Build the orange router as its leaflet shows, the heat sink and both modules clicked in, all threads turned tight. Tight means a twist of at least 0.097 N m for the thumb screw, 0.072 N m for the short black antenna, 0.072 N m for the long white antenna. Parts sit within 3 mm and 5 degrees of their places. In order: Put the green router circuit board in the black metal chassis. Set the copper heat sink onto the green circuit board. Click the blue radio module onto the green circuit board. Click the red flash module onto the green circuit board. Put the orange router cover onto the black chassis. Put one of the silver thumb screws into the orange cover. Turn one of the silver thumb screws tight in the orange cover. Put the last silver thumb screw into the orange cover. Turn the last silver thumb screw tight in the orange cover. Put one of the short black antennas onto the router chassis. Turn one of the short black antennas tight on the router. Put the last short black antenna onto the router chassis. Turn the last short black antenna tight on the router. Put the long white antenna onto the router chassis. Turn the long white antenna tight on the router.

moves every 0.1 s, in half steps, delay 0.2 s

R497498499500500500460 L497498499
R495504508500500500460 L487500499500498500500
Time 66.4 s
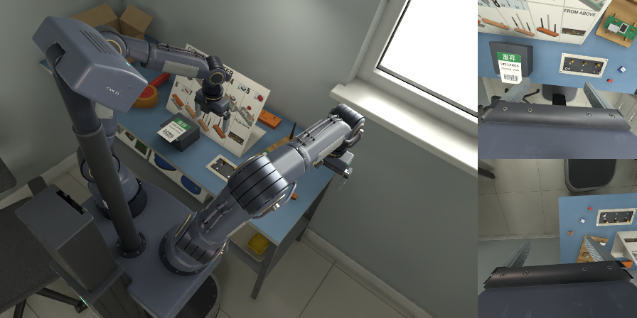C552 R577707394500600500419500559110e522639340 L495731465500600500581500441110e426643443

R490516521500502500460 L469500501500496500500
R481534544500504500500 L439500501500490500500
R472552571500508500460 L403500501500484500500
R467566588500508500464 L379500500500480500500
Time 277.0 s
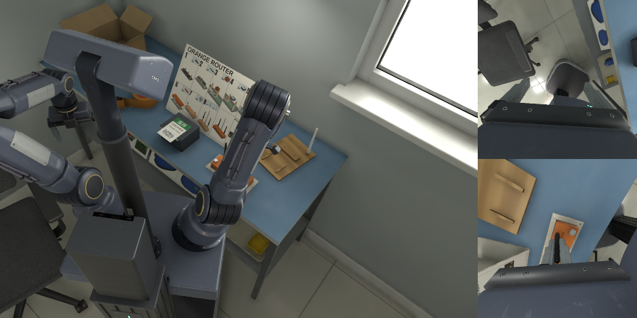C552 R531764442500600500461500408009e528641398 L386732441500600500595500531110e373642371

R501504494498620501500
R500504496498618501500
R498504494500620500500
R498504494500620500500
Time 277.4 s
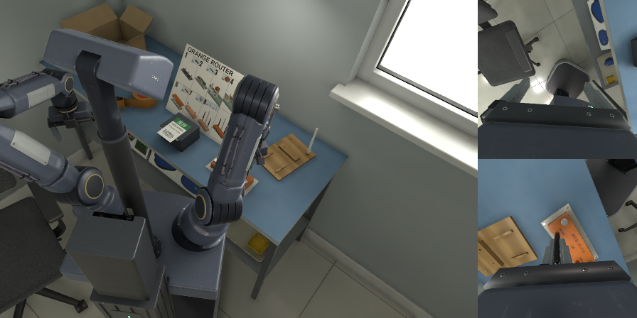C552 R531764442500600501404500472009e522640400 L386733442500600500595500531110e373641371

R498504494498622501500e447504525
R500504496498620501500
R500504496498620501500
R498504497498620501500
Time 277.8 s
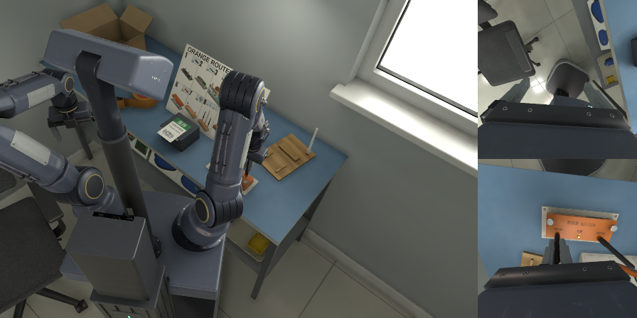C552 R531764442500600501418500557009e513639404 L386732441500600500595500531110e373641371

R498504497500620500500
R498504497500618500500
R498504497500618500500
R499504498500620500500e432528535
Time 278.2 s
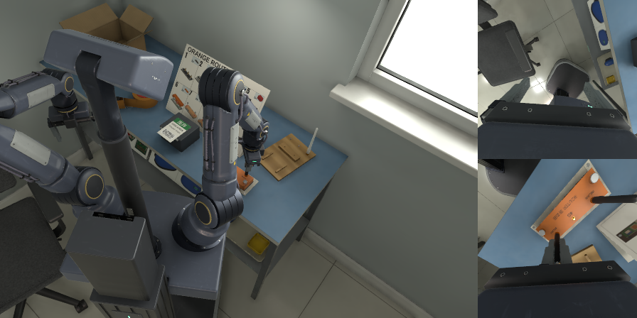C552 R531764442500600500492500600009e501641408 L386732441500600500595500531110e373641371

R499504498500622500500
R499504498500618500500
R499504498500618500500
R502504499500620500500
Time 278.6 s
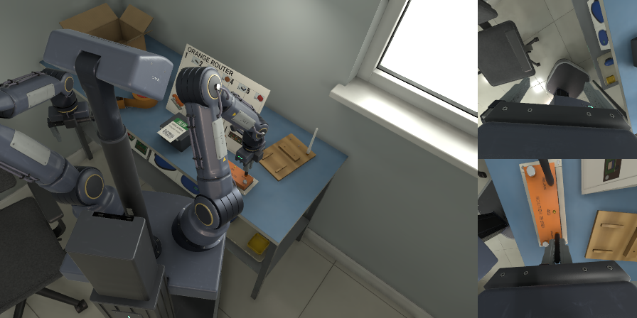C552 R531764442500600500573500569009e487646415 L386732441500600500595500531110e373641371

R502504499500620500500
R502504499500620500500
R502504499500622500500
R502504499500614500510e454554528
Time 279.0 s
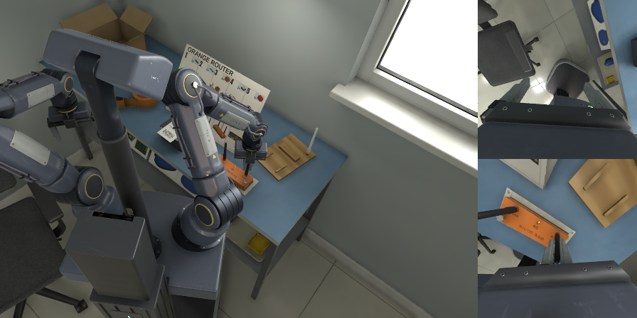C552 R530764442500600500599500489009e475655421 L386733441500600500595500531110e373641371

R502502496500572500508
R502502496500526500500
hold
hold
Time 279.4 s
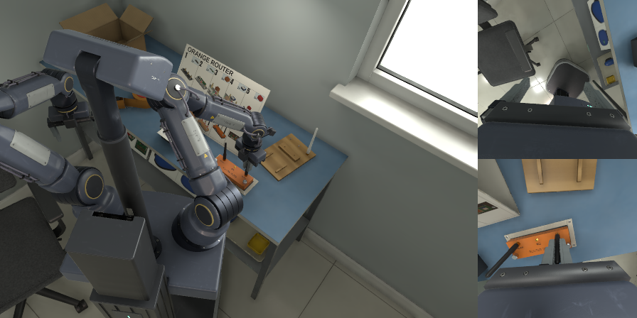C552 R530764442500600500565500424009e466664426 L386733442500600500595500531110e373642371

hold
hold
hold
R501484497
R501466497
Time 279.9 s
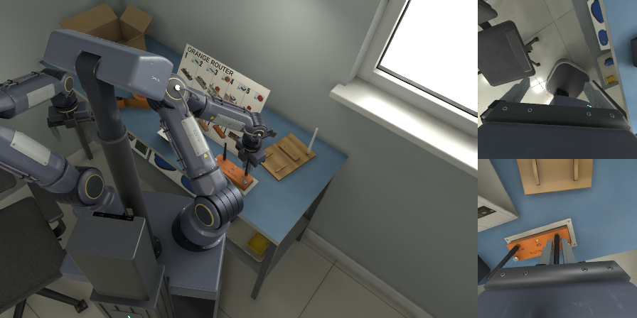C552 R531765442500600500563500423017e466664426 L386732442500600500595500531110e373642371

R499450498
R502440499
R502434499
R506434501500492500511
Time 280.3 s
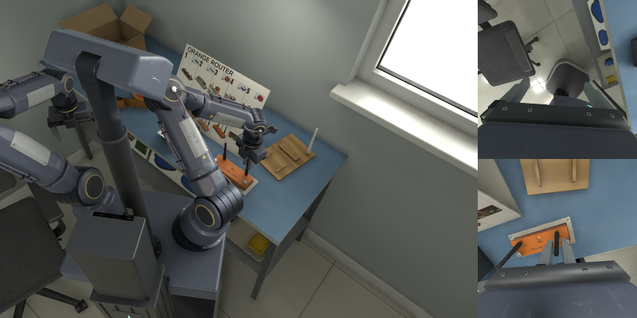C552 R531758442500600500564500423017e465662422 L386732442500600500595500531110e373642371

R520442509498466501500
R539454516497438502500
R552472521495422503500
R556486524494414502500
